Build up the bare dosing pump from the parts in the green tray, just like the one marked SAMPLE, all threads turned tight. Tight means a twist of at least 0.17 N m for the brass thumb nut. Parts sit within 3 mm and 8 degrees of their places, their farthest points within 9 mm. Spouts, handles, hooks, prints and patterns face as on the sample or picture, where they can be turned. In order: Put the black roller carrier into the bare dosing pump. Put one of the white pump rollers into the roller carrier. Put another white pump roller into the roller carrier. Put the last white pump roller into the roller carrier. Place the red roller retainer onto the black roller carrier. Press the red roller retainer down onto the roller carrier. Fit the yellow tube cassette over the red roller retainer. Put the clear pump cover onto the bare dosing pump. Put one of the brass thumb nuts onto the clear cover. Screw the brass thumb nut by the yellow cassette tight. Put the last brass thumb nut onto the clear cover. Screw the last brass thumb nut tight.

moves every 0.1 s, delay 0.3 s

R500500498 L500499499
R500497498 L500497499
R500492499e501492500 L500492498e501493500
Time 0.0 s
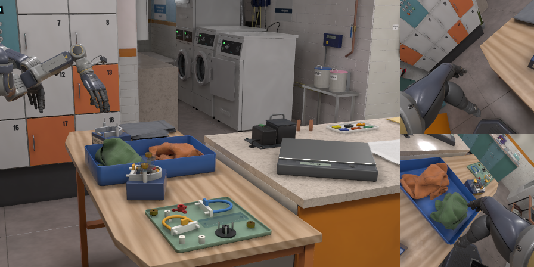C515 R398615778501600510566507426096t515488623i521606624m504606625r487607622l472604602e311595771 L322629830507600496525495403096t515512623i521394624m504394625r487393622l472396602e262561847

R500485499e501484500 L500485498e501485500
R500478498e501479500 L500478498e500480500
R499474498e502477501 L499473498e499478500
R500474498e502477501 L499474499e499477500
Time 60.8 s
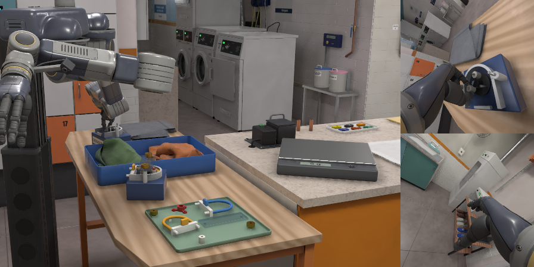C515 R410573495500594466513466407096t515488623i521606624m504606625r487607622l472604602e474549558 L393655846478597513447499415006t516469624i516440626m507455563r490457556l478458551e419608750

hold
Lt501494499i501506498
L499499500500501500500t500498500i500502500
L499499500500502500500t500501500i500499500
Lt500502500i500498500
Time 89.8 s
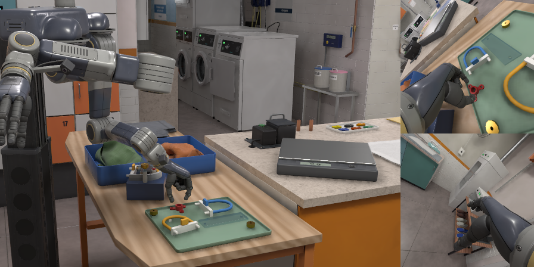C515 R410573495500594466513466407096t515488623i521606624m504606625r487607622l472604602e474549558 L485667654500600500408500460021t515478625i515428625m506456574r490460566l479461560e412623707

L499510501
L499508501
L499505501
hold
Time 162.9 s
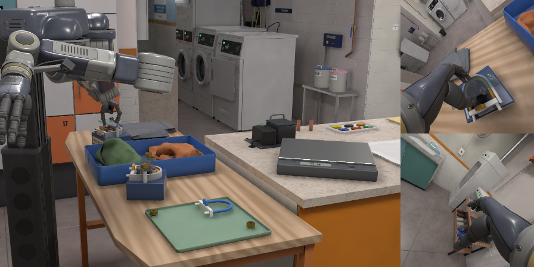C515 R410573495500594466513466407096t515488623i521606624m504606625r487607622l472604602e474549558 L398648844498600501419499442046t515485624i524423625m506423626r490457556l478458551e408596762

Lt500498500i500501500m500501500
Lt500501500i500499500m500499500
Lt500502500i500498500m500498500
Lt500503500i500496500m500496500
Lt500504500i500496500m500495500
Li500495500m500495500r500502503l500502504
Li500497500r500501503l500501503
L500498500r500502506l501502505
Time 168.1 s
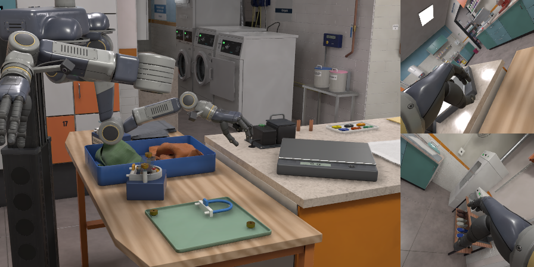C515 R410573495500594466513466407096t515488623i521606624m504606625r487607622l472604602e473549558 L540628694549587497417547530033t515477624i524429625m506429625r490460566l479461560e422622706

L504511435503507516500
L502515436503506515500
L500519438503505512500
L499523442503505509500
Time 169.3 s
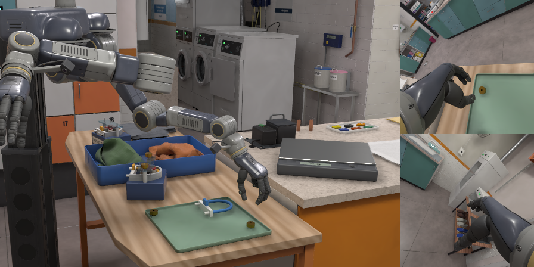C515 R410573495500594466513466407096t515488623i521606624m504606625r487607622l472604602e473549558 L542656621499600501415499552033t515477624i524429625m506429625r490460566l479461560e459603684

L499512501
L499507501
L499502501
hold
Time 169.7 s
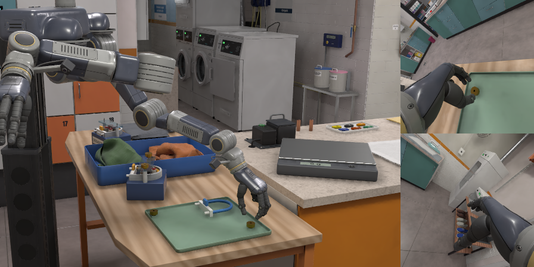C515 R410573495500594466513466407096t515488623i521606624m504606625r487607622l472604602e473549558 L542666619500600500415500552033t515477624i524429625m506429625r490460566l479461560e459602681

hold
L499499502500501500500
hold
L499501502
L498504502
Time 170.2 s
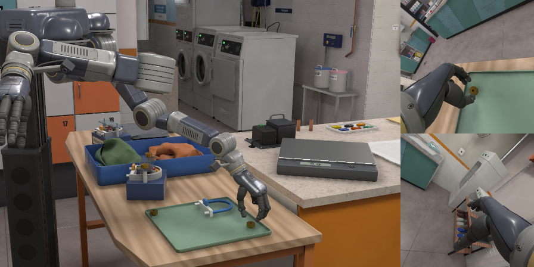C515 R410573495500594466513466407096t515488623i521606624m504606625r487607622l472604602e473549558 L542668619500600500415500552033t515477624i524429625m506429625r490460566l479461560e459601681

L498507502
L498510502
L499510501
L499509501
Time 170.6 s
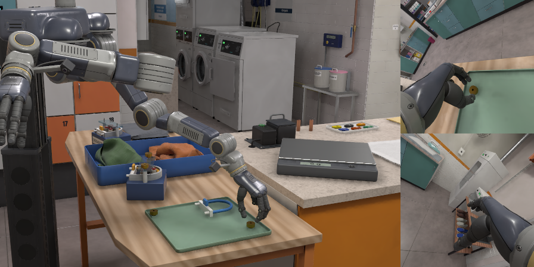C515 R410573495500594466513466407096t515488623i521606624m504606625r487607622l472604602e473549558 L542669620500600500415500553033t515477624i524429625m506429625r490460566l479461560e459601681

L499506501
hold
hold
hold
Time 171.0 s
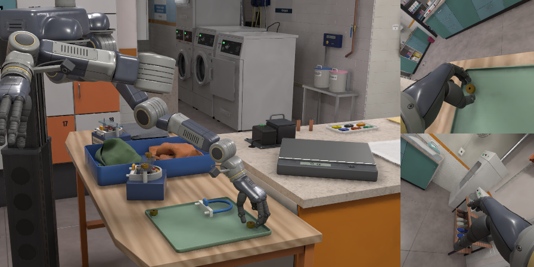C515 R410573495500594466513466407096t515488623i521606624m504606625r487607622l472604602e473549558 L542673620500600500415500553033t515477624i524429625m506429625r490460566l479461560e460600679

hold
hold
L498499502
L498499503
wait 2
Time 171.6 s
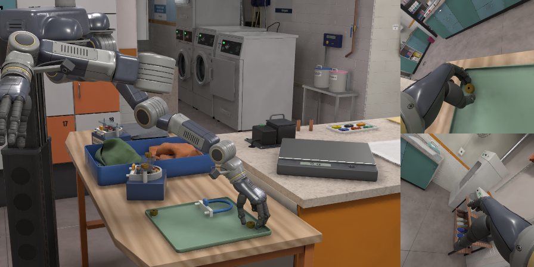C515 R410573495500594466513466407096t515488623i521606624m504606625r487607622l472604602e473549558 L542674620500600500415500553033t515477624i524429625m506429625r490460566l479461560e461600679

hold
Lt500492500i500508500m500508500
Lt500488500i500511500m500512500
Lt500488500i500512500m500511500
Lt500497499i500501499m500500499r500500499l500500499
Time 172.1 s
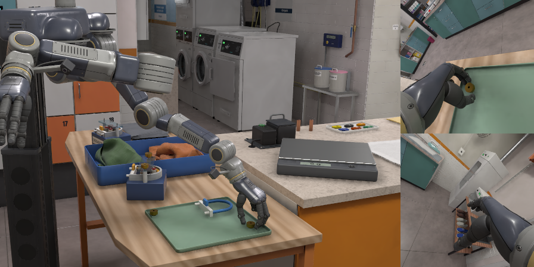C515 R410573495500594466513466407096t515488623i521606624m504606625r487607622l472604602e473549558 L542674620500600500415500553033t515477624i524429625m506429625r490460566l479461560e460600680

Lt501492497i499501498m500500498r500500498l500500498
Lt501487495i499503497m500503497r500500497l501500497
L499497501t501489497i499505499r500500497
L499494501t501489497i499508498m499506498r500500497l501499497
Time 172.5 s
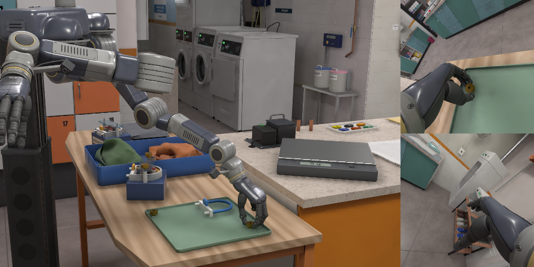C515 R410573495500594466513466407096t515488623i521606624m504606625r487607622l472604602e473549558 L542674620500600500415500553021t515472625i524436626m506436626r490460566l479461559e460600680

L499491501t500492498m499505498r500500497
L498490501t500494499i499506499m500504499r500500497l500500498
L498479502r500500497l500500498
L499461503500499500500t501492498m500503499l500500498
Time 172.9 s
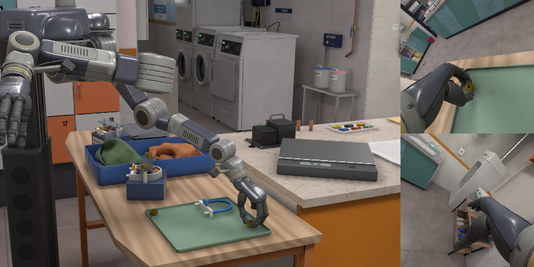C515 R410573495500594466513466407096t515488623i521606624m504606625r487607622l472604602e473549558 L542673620500600500415500553019t515470624i524435625m506436625r490460562l479460556e460601680

L500445509499496500500t501491498r500499498l500499498
L499439519499493499500t501489497l500499498
L499442531497488497500t501488497i499506498m500504499r499499498
L499450541494483493500i499507498l500499499
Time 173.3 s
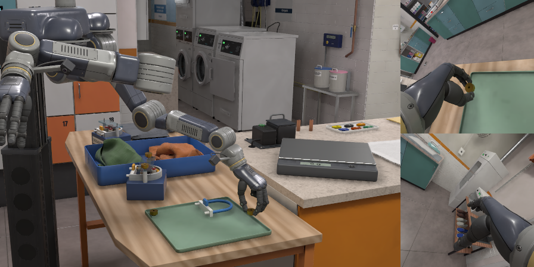C515 R410573495500594466513466407096t515488623i521606624m504606625r487607622l472604602e473549558 L542660621500600500414500552020t515471624i524435626m506437625r491460559l479460553e458603682

L498462548492480489500t501487497i499508498m500506499r499499499l500499499
L497472550490478486500m500506498r500498499
L495481551489478483500
L493487550489479482500
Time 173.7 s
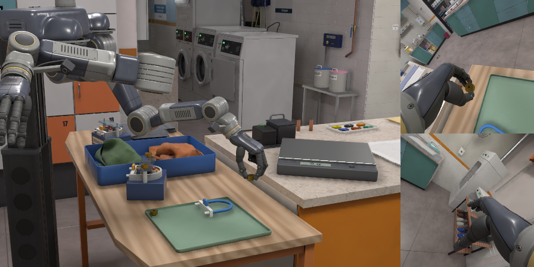C515 R410573495500594466513466407096t515488623i521606624m504606625r487607622l472604602e473549558 L543637635509599494406511533019t515470624i524435625m506437625r490459557l478459551e453609689

L493491550489479482500
L492493550489478483500
L490496552489477486500
L489497554490476491500
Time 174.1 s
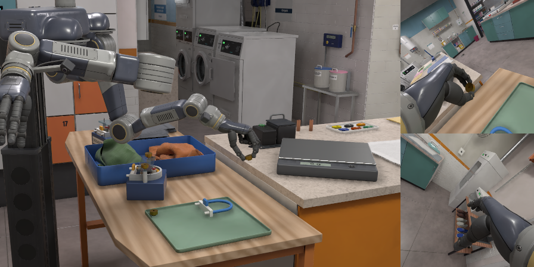C515 R410573495500594466513466407096t515488623i521606624m504606625r487607622l472604602e473549558 L542629656537592485407537498019t515470624i524436626m506437625r490458556l478458551e436619698

L489498556491474496500
L488498557491474499500
L486499556490474501500
L484500556490473501500
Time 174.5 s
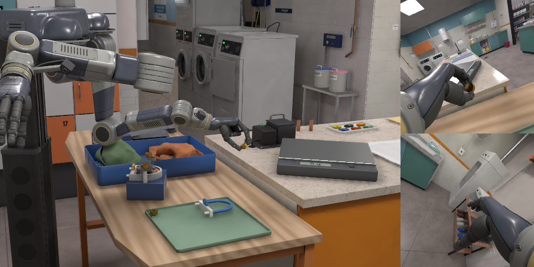C515 R410573495500594466513466407096t515488623i521606624m504606625r487607622l472604602e473549558 L539626679557581488422549461019t515470624i524436626m506437625r490458556l478458551e420622703

L482500555491473501500
L481500553491474500500
L480500552491474499500
L479501551491474499500
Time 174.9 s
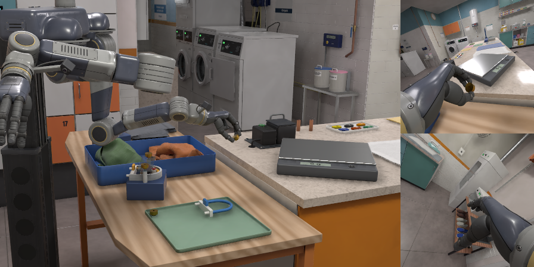C515 R410573495500594466513466407096t515488623i521606624m504606625r487607622l472604602e473549558 L533626704559581500445540427019t515470624i524436626m506437625r490458556l478458551e416623704

L477500550491474500500
L476500549491474500500
L477500547490474502500t501488497i499507498m500504499
L477501545489475506500t501490497i499506498m500503499
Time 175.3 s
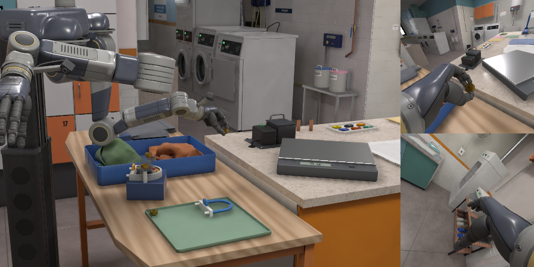C515 R410573495500594466513466407096t515488623i521606624m504606625r487607622l472604602e473549558 L525626724558581510474530408019t515470624i524436626m506437625r490458556l478458551e415623703

L477501543488476509500t501488497i499507498
L477500541487477511500t501487496i499508498m500505498
L476500541487476512500
L475501541488476511500
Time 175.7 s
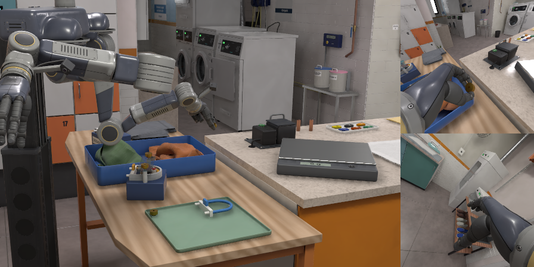C515 R410573495500594466513466407096t515488623i521606624m504606625r487607622l472604602e473549558 L514627747547586519514514402019t515470624i524436625m506437626r490458556l478458551e422622702

L474501540489476510500
L475502537491477508500t501492498i499506498m500503499
L477502532494480506500
L479502527496482504500
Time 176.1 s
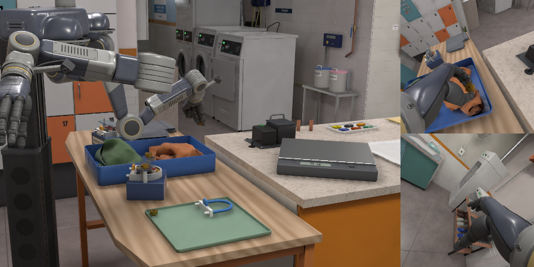C515 R410573495500594466513466407096t515488623i521606624m504606625r487607622l472604602e473549558 L504628763528595515544502410019t515470624i524435626m507437626r490458556l478458551e439618703

L482502522498485502500t501491498
L485503517499489501500
L490505511500493500500
L495505505
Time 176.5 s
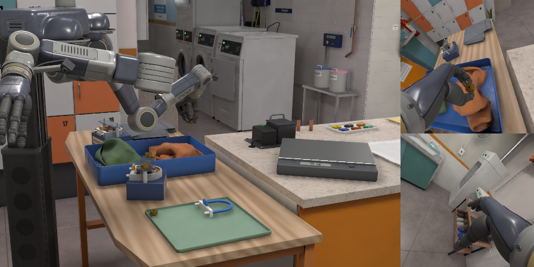C515 R410573495500594466513466407096t515488623i521606624m504606625r487607622l472604602e473549558 L493629778514598511572498430019t515471624i524436625m507437626r490458556l478458551e450613708

L498504501
L499502500
hold
hold
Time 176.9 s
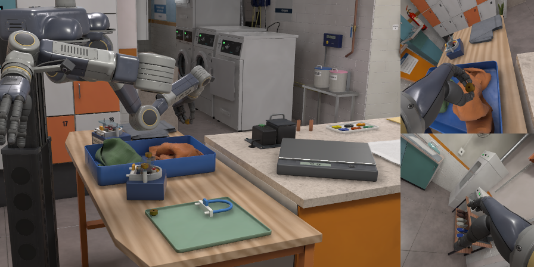C515 R410573495500594466513466407096t515488623i521606624m504606625r487607622l472604602e473549558 L490631782513598512577498437019t515471624i524436625m507437626r490458556l478458551e451612710

hold
hold
L499500500
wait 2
B499501501
B494505509
B483513523
B470522539
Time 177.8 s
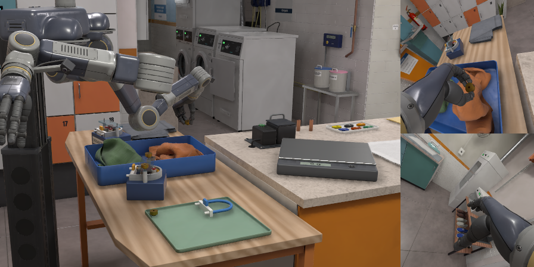C515 R410573495500594466513466407096t515488623i521606624m504606625r487607622l472604602e473549558 L490632782513598512577498436019t515471624i524436625m507437626r490458556l478458551e451612710

B460529552
B455533559
B454533561
L501499498 B457531557
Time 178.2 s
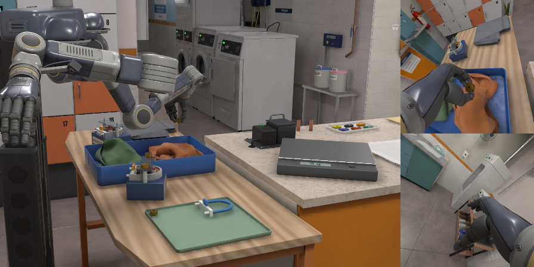C515 R415574500502594467519467408096t515488623i521606624m504606625r487607622l472604602e472548568 L476631792511598514581499441019t515471624i524436625m507437626r490458556l478458551e440612719

B464526548
B474519535
B486510520
hold
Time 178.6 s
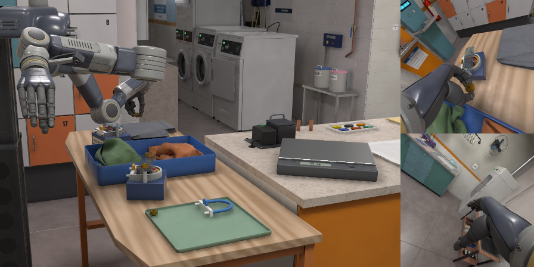C515 R419572523509594466535466413096t515488623i521606624m504606625r487607622l472604602e466549598 L427632820510598514590497457019t515471624i524436625m507437626r490458556l478458551e407612740

hold
hold
hold
L495499501500499500500
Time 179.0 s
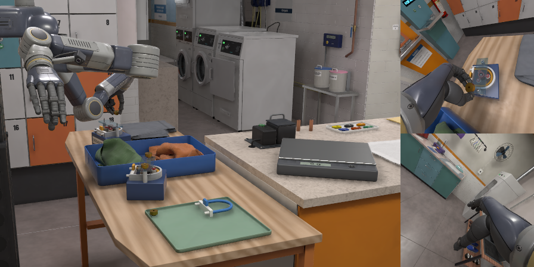C515 R421573530511594467541466415096t515488623i521606624m504606625r487607622l472604602e463549610 L408632827509598515593497463019t515471624i524436625m507437626r490458556l478458551e394612747

hold
hold
hold
L501500500
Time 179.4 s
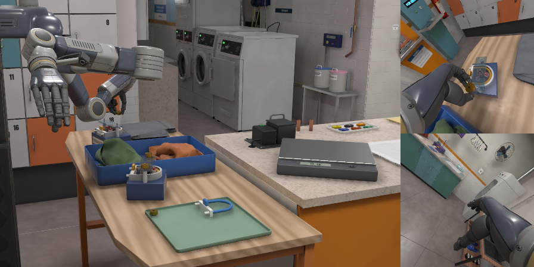C515 R422573530510594468541466415096t515488623i521606624m504606625r487607622l472604602e463549609 L410631826508598516593498464019t515471624i524436625m507437626r490458556l478458551e395612746

hold
L498501501499496500500
L497504503496490501500
L497508505493484502500
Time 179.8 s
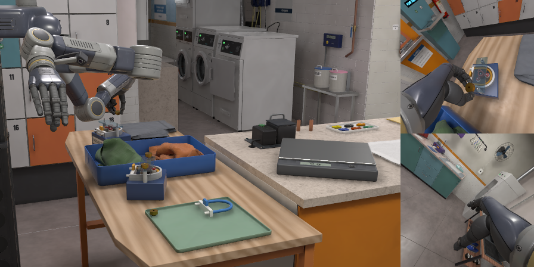C515 R422573530510594468541466415096t515488623i521606624m504606625r487607622l472604602e463549609 L410632827508598516593498464019t515471624i524436625m507437626r490458556l478458551e395612747

L498511507491479503500
L498511507491479502500t502490497m499503498
L498512505493483501500
L497511503495489501500t502488497i498507498m500504498
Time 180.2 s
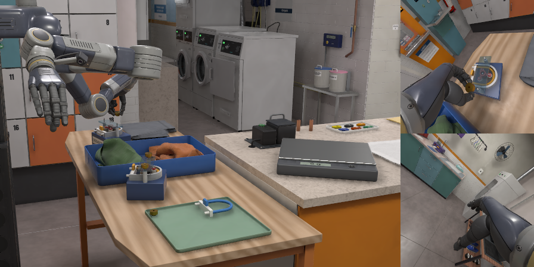C515 R422573530510594468541466415096t515488623i521606624m504606625r487607622l472604602e463549609 L409634828504599511597498477019t515471624i524436625m507437626r490458556l478458551e399608751

L497508501498495500500t501488497
L498504500t501491498i499506499m500503500
hold
L500500500500500500500t500491498m500503499
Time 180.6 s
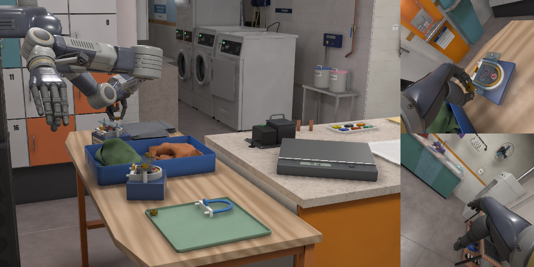C515 R422573530510594467541466415096t515488623i521606624m504606625r487607622l472604602e463549609 L408639830500600500600500503019t516470624i524435625m506437625r490458556l478458551e404600760

Li499507498
hold
hold
hold
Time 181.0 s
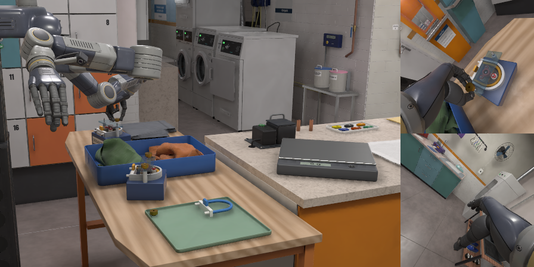C515 R422573530510594468541466415096t515488623i521606624m504606625r487607622l472604602e463549609 L408640830500600500600500504019t516470624i524435626m506437626r490458556l478458551e404600760

L498500499
hold
L498501500
hold
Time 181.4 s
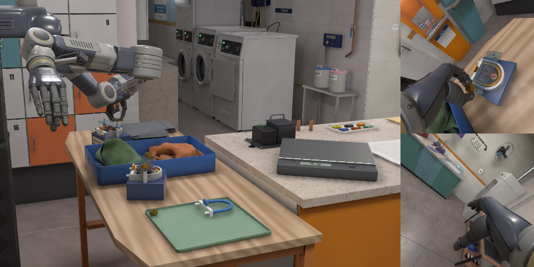C515 R422573530510594467541466415096t515488623i521606624m504606625r487607622l472604602e463549609 L408640830500600500600500504019t516471624i524436626m506437625r490458556l478458551e404600760

hold
L499500500
hold
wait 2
L499501499
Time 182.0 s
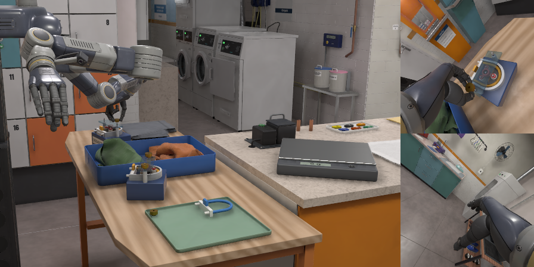C515 R422573530510594467541466415096t515488623i521606624m504606625r487607622l472604602e463549609 L408641830500600500600500504019t516471624i524436626m506437625r490458556l478458551e404600760

L499502499
L499503500
L499503500
L499504500
L499504500
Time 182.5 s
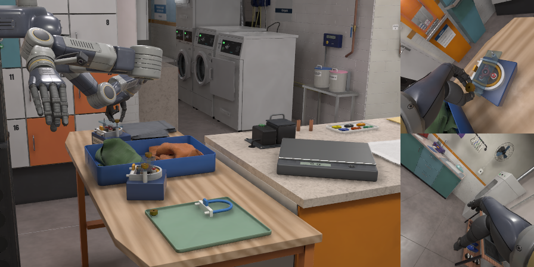C515 R422573530510594468541466415096t515488623i521606624m504606625r487607622l472604602e463549609 L408641830500600500600500504019t516471624i524436626m506437625r490458556l478458551e404601760

hold
hold
hold
L499500499500503500500t499490497i499506498m500502499
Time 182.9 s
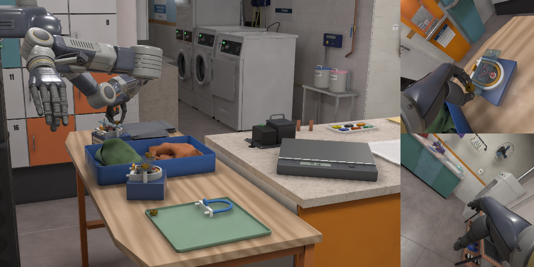C515 R422573530510594468541466415096t515488623i521606624m504606625r487607622l472604602e463549609 L408643830500600500600500504019t516471624i524436626m506437625r490458556l478458551e403601760

L499501499500507500500
L499501500500512500500
L499501500500518500500
L498501500500531499500
L498501500500544499500
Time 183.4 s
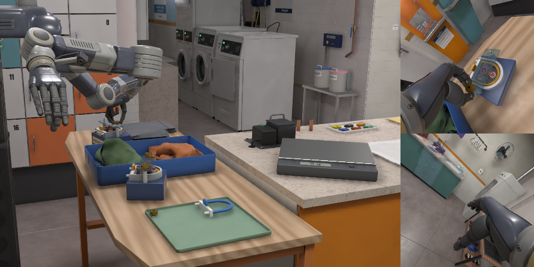C515 R422573530510594467541466415096t515488623i521606624m504606625r487607622l472604602e463549609 L408644830500600500600500499019t515470624i524435625m507437625r490458556l478458551e403602759

L498500501500550500500t502492498
L499501501500551500500t502490497i499507498m500504499
L499501501500551500500t503489497
L499501501500552500500t503487497i499508498m500505499
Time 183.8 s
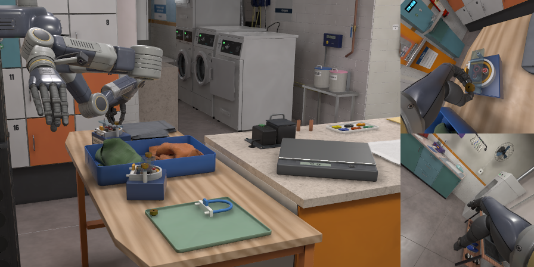C515 R422573530510594467541466415096t515488623i521606624m504606625r487607622l472604602e463549609 L408644830501600500590499456019t514470624i524435625m507437625r490458556l478458551e395611750

L500501502500552500500
L500501502500551500500
L500501501500550499500m500503498
L501502501500549499500
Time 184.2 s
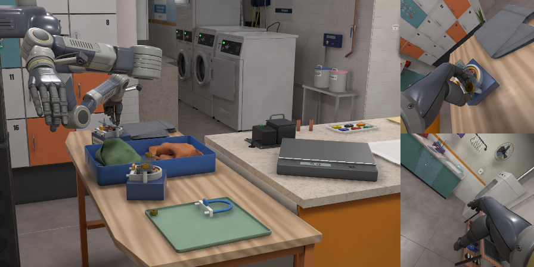C515 R422573530510594468541466415096t515488623i521606624m504606625r487607622l472604602e463549609 L407645830500600499542499409019t515470624i524435625m507437625r490458556l478458551e379619741

L501502501500550500500
L502501501500551500500
L502501500500552499500
L502501500499552499500
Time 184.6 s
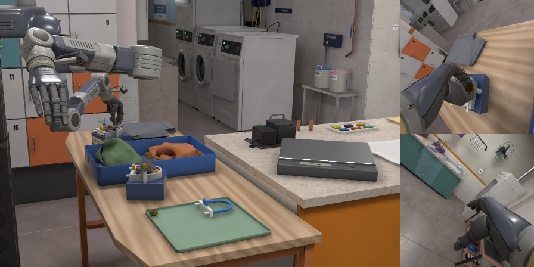C515 R422573530510594468541466415096t515488623i521606624m504606625r487607622l472604602e463549609 L407645831500600500460499408018t515470624i524436625m507438625r490458556l478458551e372621740

L502501500499552500500
L502501499499552500500
L502501499499552500500
L502501498499551500500m499502500
